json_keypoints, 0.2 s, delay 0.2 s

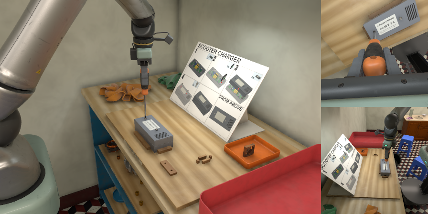R 503 215 1028, 0 0 -100, -37 -93 0, 32. Camera 119 -633 1391, 42 79 -45, 88 -47 1
{"arm": {"points": [503.0, 215.3, 1148.1, 512.8, 239.2, 1028.2, 493.7, 191.4, 1028.1]}}

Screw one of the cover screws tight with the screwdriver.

{"arm": {"points": [503.6, 217.2, 1144.1, 523.8, 222.9, 1024.1, 483.7, 211.0, 1024.1]}}
